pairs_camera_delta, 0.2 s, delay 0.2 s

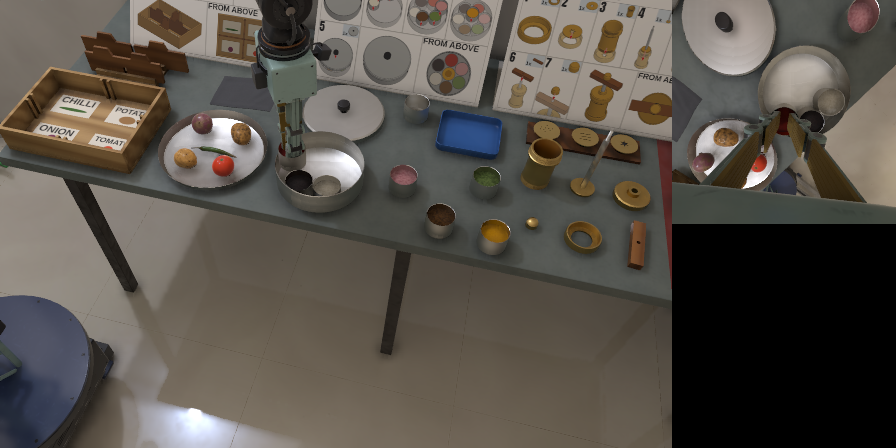R -91 -165 1203, -1 60 80, 33 75 -57, 30. Base. Camera 955, 1 -60 -80

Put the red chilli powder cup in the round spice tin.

position x=-1 y=+19 z=+25 rotation rx=-0.2 ry=+0.3 rz=-0.2 grip=-10 | base forward=+0 left=+0 turn_left=+0.0
